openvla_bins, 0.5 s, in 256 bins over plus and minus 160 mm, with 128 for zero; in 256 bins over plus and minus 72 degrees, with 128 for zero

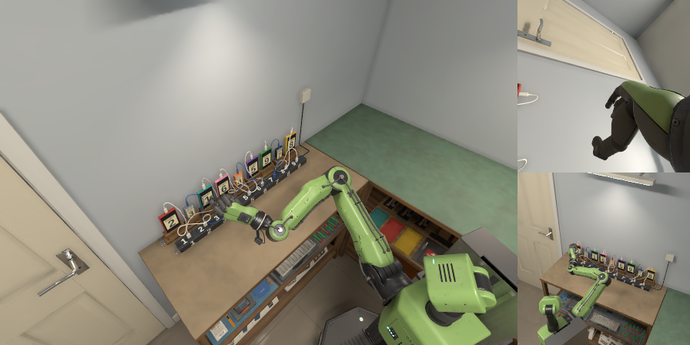R -130 85 918, -58 -58 57, -67 -5 -74, 42, tips 15 8 117, 15 85 118, 6 44 74, -10 40 66. Base. Camera 1041, -3 -70 -72

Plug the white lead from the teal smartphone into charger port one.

176 53 64 126 110 145 110 128 128 128 128 128 128 128 128 128 128 128 128 128 128 128
